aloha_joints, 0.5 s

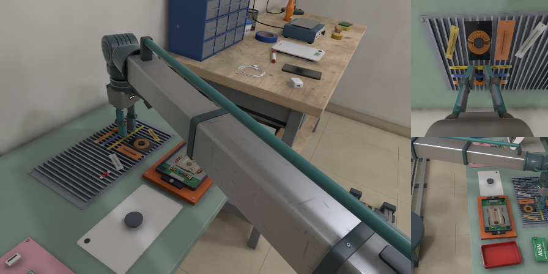R joints 22 93 228 228 0 -93 -24, 896 -348 37, 0 0 -100, -2 100 0, 22. Torso joints 527. Camera 403 129 509, 37 -72 -58, -85 -51 10
[0.389, 1.627, 0.228, 0.228, -0.005, -1.628, -0.411, 0.23, 0.527]

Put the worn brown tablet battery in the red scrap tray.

[0.394, 1.655, 0.210, 0.210, -0.086, -1.675, -0.768, 0.65, 0.527]
